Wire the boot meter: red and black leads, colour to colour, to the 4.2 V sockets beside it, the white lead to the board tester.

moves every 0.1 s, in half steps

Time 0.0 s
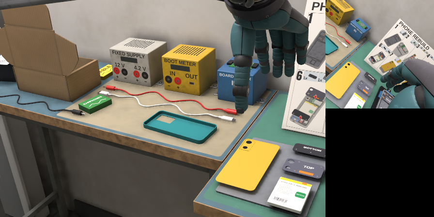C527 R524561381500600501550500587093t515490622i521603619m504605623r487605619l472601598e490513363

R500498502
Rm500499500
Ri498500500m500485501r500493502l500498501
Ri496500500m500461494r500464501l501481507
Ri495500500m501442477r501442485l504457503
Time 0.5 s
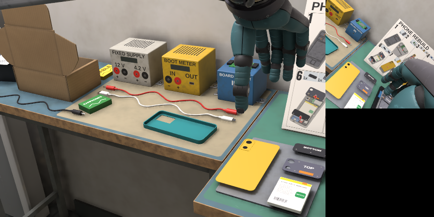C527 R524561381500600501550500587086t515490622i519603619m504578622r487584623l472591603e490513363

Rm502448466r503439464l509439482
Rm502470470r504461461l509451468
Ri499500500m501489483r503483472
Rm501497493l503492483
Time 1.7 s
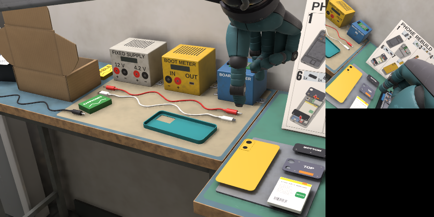C527 R522563384498600502550500587038t515509622i515586623m507536587r491531578l481532571e489514365

Rt500507500i500490501
Rt500506500i500490500
R498498504t500504500i500489500
R498498506t500505500i500493500
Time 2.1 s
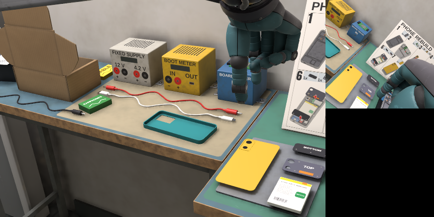C527 R522562384498600502550500587024t515516622i515573623m507536587r491531578l481532571e489514365

Rt500506500i500493500
Rt500508500i500493500
Rt500508499i500493499
Rt500508500
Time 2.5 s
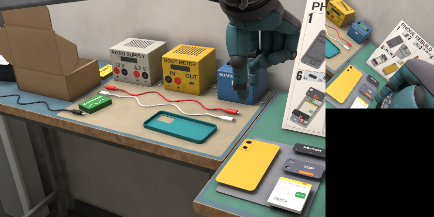C527 R522562384498600502550500587013t515523622i515566623m507536587r491531578l481532571e489514366

Rt500504500
Rt500504500
Rt500504500i500501500
hold
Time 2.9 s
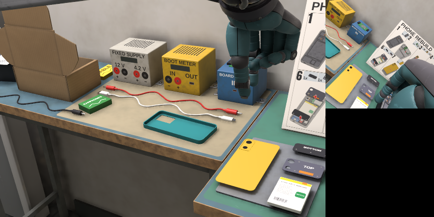C527 R522562384498600502550500587006t515530622i516564622m507536587r491531578l481532571e489514366

hold
Ri500501501
Rt500507498i500498500m500500499r500500499l501500499
Rt502524490i503480494m500498496r500499496l502500497
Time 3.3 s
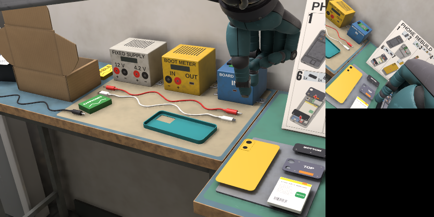C527 R522562384498600502550500587000t515534621i516563622m507536586r491531578l482532570e489514366

Rt500499500i500501500m499500500r500500499l501500500
R493504514t500496502i500504501m500500501
R482512535t500498501i500502501m500498496r500499496l501500497
R471520561t499494502i499507501m500500501r500500501l500501501
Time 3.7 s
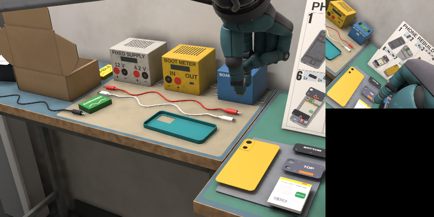C527 R520564389498600502550500587000t516537620i516561622m506535584r492531576l482532568e487515368

R460528578i499502500
R453532588t499495501i499501500l500501502
R451534593t500498500i500499500l501500501
R451534595
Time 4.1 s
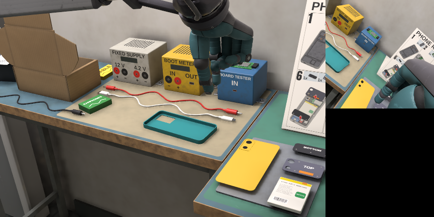C527 R510571407498600501550500587003t515532622i516563622m506536587r491531578l482532570e477521384

R451534595502500502500
R453534594504500504500
R455534594504500506500
R455534592504500508500
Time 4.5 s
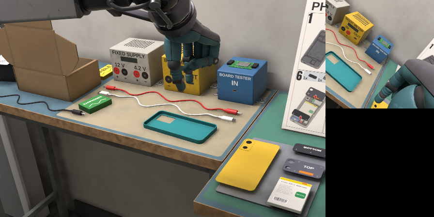C527 R501578425495600503550500587003t515532622i516564622m506536587r491531578l482532570e468528400

R455534594506500508500
R455536596507500510500
R457536594509500515500
R457536594509500515500
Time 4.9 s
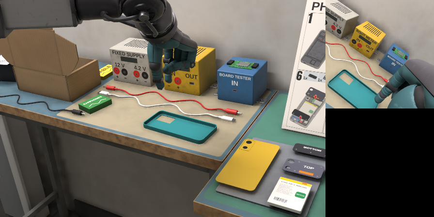C527 R490586447486599508550500587003t515532622i516564622m506536587r491531578l482532570e462535415

R457536594509500515500
R457534594509498515500
R457534594509498515500
R459536596509500515500
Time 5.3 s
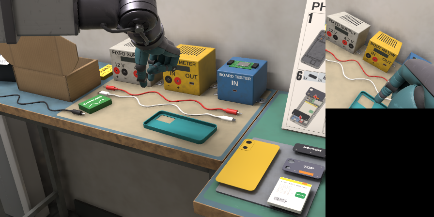C527 R480594467475596514549500587003t515532622i516564622m506536587r491531578l482532570e458542429

R459536594509500515500
R457536594509500515500
R457536594509500515500
R457536594509500515500
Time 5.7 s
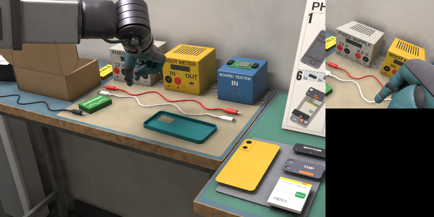C527 R471602488465592519549500587003t515532622i516564622m506536587r491531578l482532570e454551443

R459534594509500515500
R459536594509500515500
R457536594509500515500
R453536588507502512500
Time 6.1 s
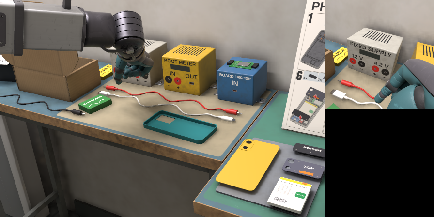C527 R462608505457587524549500587003t515532622i516564622m506536587r491531578l482532570e451559458

R452534580507502512500
R456528566507500510500
R463522550506500506500
R476514531504500504500
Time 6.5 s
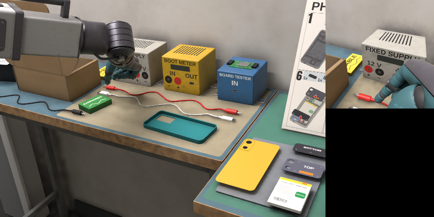C527 R452615520450582528549500587003t515532622i516564622m506536587r491531578l482532570e446567468

R489506513
hold
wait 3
R502502500
hold
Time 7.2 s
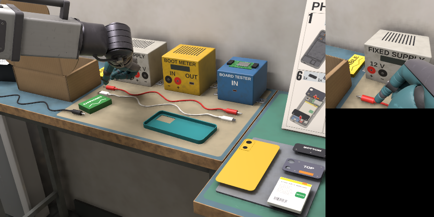C527 R451615521450582528549500587003t515532622i516564622m506536587r491531578l482532570e445568469

R502502500
hold
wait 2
R498518506498502498500
R493536510498504496500
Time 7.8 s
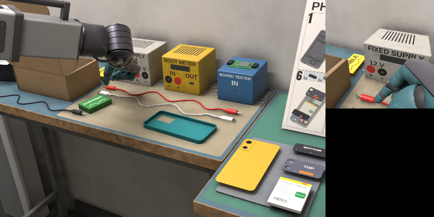C527 R451617521450582528550500587003t515532622i516564622m506536587r491531578l482532570e444569470

R493544510498506494500
R494542508
R496534506498502498500
R500524504
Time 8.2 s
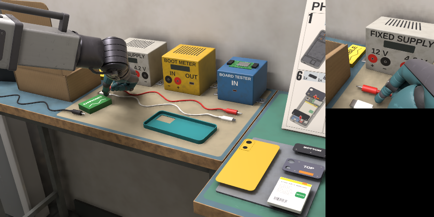C527 R450625523453584529552500585003t515532622i516564622m506536587r491531578l482532570e442575471

R502514502
hold
R500506502t498499501
Rt497499501
Ri500498500
Rt498503500i501495499
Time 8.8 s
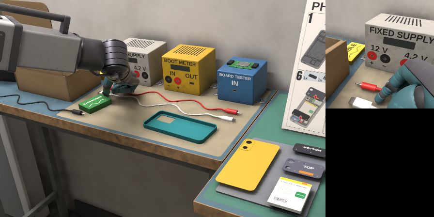C527 R450626523453584528552500585002t517533621i516563622m506536587r491531578l482532570e442576471

hold
hold
Rt498504501i500503501
Rt498504500i499505501
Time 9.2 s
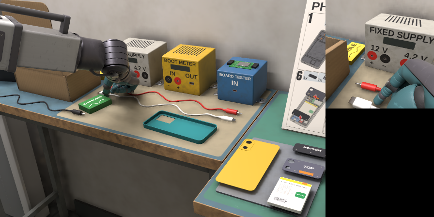C527 R450626522453584528552500585000t517534622i516561622m506536587r491531578l482532570e442576471

Ri499503501
Rt498506500i500498500
Ri501496499
Ri501495499
Rt497508499
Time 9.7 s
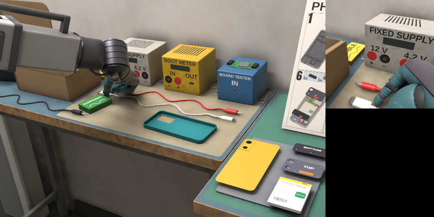C527 R450626522453584528552500585000t518535623i517559622m506536587r491531578l482532570e442576471

Rt498508499i499504501
Rt497509498i499504501
Ri499500500
Rt497507498i500496499
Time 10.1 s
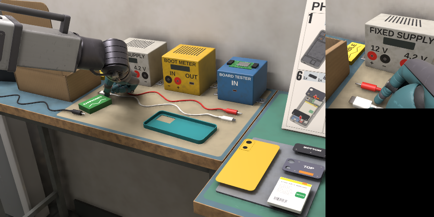C527 R450626522453584528552500585000t518538623i516562622m506536587r491531578l482532570e442576471

hold
Ri501496499
Ri500499500
Rt497504500
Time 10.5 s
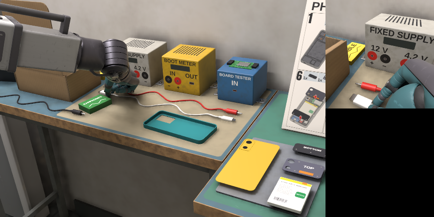C527 R450626523453584528552500585000t518542622i517557621m506536587r491531578l482532570e442576471

Ri499504501
Rt497505500
Rt497504498i501496499r500500499
Rt498508496i502490498m500499497r500499497l501500498
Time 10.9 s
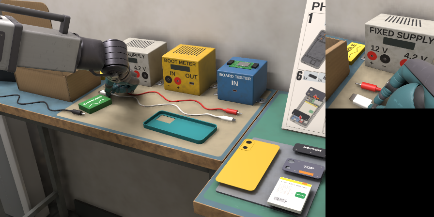C527 R450626522453584529552500585000t519543623i516560622m506537587r491531578l482532570e442576471

Rt497508496m501498496r500499496l501499497
Rm501498496r500499496l501499496
R508500500t497509497i500494498m501498496r500499496l501499496
R516496495500502500500t497510496i500494498m500498496r500499496
